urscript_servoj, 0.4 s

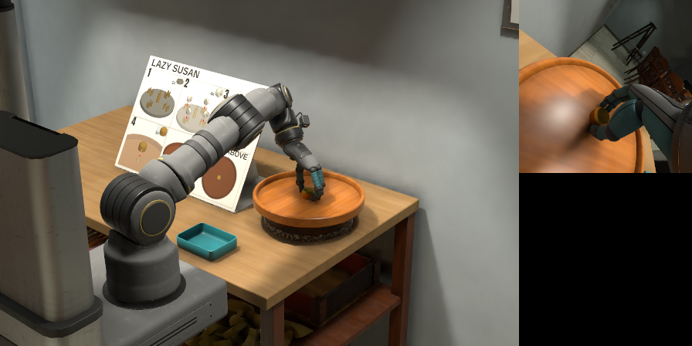R joints 7 66 46 55 111 -100 -44, 570 24 74, 0 0 -100, -25 -97 0, 35, tips 13 17 104, 20 65 105, 5 65 105. Torso joints 480. Base. Camera -805 -1039 917, 68 60 -42, 65 -76 -1
servoj([0.1263, 1.1519, 0.8067, 0.9566, 1.9332, -1.7520, -0.7610])
rq_move(144)
set_thumb([0.013, 0.017, 0.104])
set_index([0.020, 0.065, 0.105])
set_middle([0.005, 0.065, 0.105])
set_torso([0.480])
set_base([0.000, 0.000, 0.0000])

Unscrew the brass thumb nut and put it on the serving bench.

servoj([0.1269, 1.1510, 0.8072, 0.9600, 1.9337, -1.7513, -0.7585])
rq_move(132)
set_thumb([0.013, 0.014, 0.104])
set_middle([0.005, 0.064, 0.105])
set_base([0.000, 0.000, 0.0002])
